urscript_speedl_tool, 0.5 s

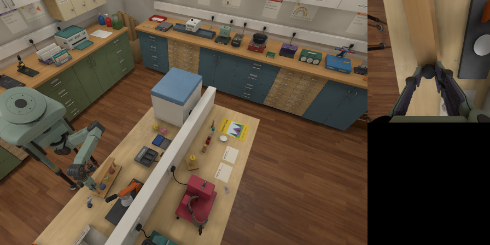R -604 1225 457, 0 100 0, 89 0 -45, 29. Base. Camera 1384, 1 77 64, 100 -1 0

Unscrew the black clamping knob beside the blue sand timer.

speedl(in_tool([0.001, 0.000, -0.001, 0.00, 0.00, 0.03]), a=5)
rq_move(161)
set_base([0.000, 0.000, 0.000])
